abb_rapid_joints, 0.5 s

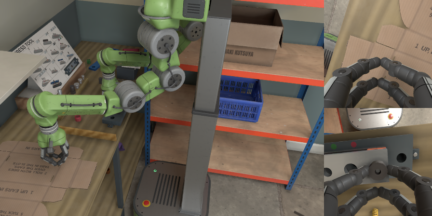R joints -36 -34 69 69 48 -132 -2, 353 3 85, 0 0 -100, 7 100 0, 21, tips 19 -18 146, 18 19 146, -18 5 142, -18 -5 142. L joints 40 -17 78 47 127 139 -69, 400 467 150, 0 0 -100, 91 41 0, 0, tips 18 10 146, 18 -3 146, -18 -6 146, -18 7 146. Torso joints 765. Base. Camera -97 1131 985, 13 -78 -62, -98 -19 3
T_ROB_R: MoveAbsJ [-36.2,-34.0,69.3,69.3,48.3,-131.9,-1.7], vmax, fine, tool0;
T_ROB_R: g_MoveTo 20.9;
T_ROB_R: Set_thumb [18.6,-18.1,146.0];
T_ROB_R: Set_index [18.4,18.8,146.2];
T_ROB_R: Set_middle [-18.4,5.2,142.2];
T_ROB_R: Set_ring [-18.4,-5.3,142.2];
T_ROB_L: MoveAbsJ [40.0,-16.9,77.9,47.5,126.5,139.1,-69.4], vmax, fine, tool0;
T_ROB_L: g_MoveTo 0.0;
T_ROB_L: Set_thumb [18.4,10.0,145.9];
T_ROB_L: Set_index [18.4,-3.0,146.0];
T_ROB_L: Set_middle [-18.4,-6.4,146.2];
T_ROB_L: Set_ring [-18.4,6.6,145.7];
Set_torso [764.8];
Set_base [0.0,0.0,0.0];

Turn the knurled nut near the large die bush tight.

T_ROB_R: MoveAbsJ [-35.1,-43.3,79.0,65.5,44.7,-126.4,57.0], vmax, fine, tool0;
T_ROB_R: g_MoveTo 6.1;
T_ROB_R: Set_thumb [18.8,2.5,137.0];
T_ROB_R: Set_index [18.4,-12.1,131.3];
T_ROB_R: Set_middle [-18.4,-11.8,132.7];
T_ROB_R: Set_ring [-18.4,11.4,132.7];
T_ROB_L: Set_thumb [18.4,8.2,145.5];
T_ROB_L: Set_index [18.4,0.5,144.6];
T_ROB_L: Set_middle [-18.4,-3.5,144.6];
T_ROB_L: Set_ring [-18.4,3.5,144.5];
Set_base [-0.1,0.0,0.0];
